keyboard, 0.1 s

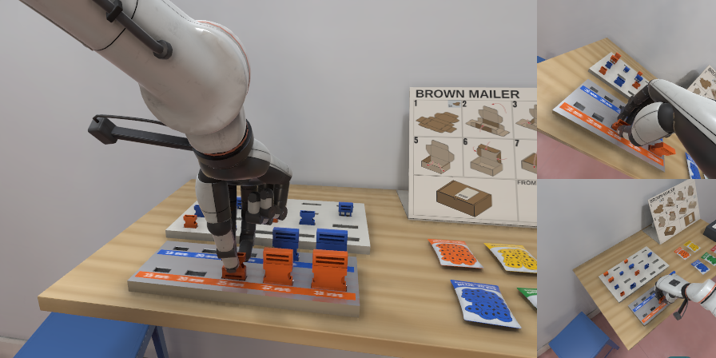R -52 259 481, 1 100 5, 20 -5 98, 7, tips 21 51 177, 34 78 179, 9 80 178, -15 60 80, -31 59 73. Base. Camera 318, 0 30 96, 100 1 0

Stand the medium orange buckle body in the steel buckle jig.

> f2 x7
